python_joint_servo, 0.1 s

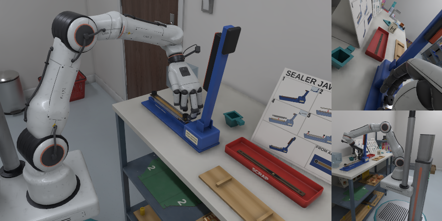R joints -21 21 89 -67 105 86, 604 65 78, 0 -1 -100, -3 -100 1, 37, tips 21 39 176, 34 95 178, 10 99 179, -14 57 92, -30 55 85. Torso joints 354. Base. Camera 98 -782 670, 37 77 -52, 90 -43 1
arm.servo_j([-0.363, 0.362, 1.554, -1.175, 1.840, 1.506])
arm.gripper.move(0.037)
arm.move_thumb(0.021, 0.039, 0.176)
arm.move_index(0.034, 0.095, 0.178)
arm.move_middle(0.010, 0.099, 0.179)
arm.move_ring(-0.014, 0.057, 0.092)
arm.move_little(-0.030, 0.055, 0.085)
torso.move(0.354)
base.move(0.000, 0.000, 0.000)

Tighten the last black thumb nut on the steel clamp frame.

arm.servo_j([-0.385, 0.288, 1.656, -1.156, 1.821, 1.550])
arm.gripper.move(0.035)
arm.move_middle(0.009, 0.095, 0.178)
arm.move_ring(-0.014, 0.057, 0.094)
